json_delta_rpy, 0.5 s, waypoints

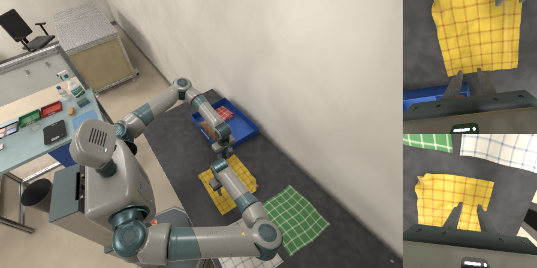R 466 -43 70, 3 1 -100, -98 -18 -3, 45. L 553 145 72, -2 0 -100, -98 -18 2, 45. Base. Camera 320 -497 1150, 12 63 -77, 93 -35 -13

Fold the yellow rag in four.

{"right": {"position": {"x": 66.5, "y": -7.5, "z": -24.9}, "rotation": {"roll": -0.3, "pitch": 1.2, "yaw": 0.1}}, "left": {"position": {"x": -46.5, "y": -13.4, "z": -25.3}, "rotation": {"roll": 0.0, "pitch": -1.1, "yaw": 0.0}}}
